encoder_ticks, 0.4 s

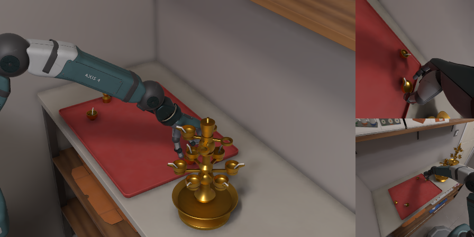R joints 17 25 97 20 -15, 649 -174 49, -1 -16 -99, 100 -9 0, 28, tips 15 17 124, 15 77 125, 6 43 74. Torso joints 491. Base. Camera -29 -1129 930, 46 70 -55, 83 -55 0
2242,2337,3151,2272,1878,28,15,17,124,15,77,125,6,43,74,491,0,0,2048

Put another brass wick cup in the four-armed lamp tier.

2241,2352,3162,2245,1879,28,15,17,124,15,77,125,6,43,74,491,0,0,2048
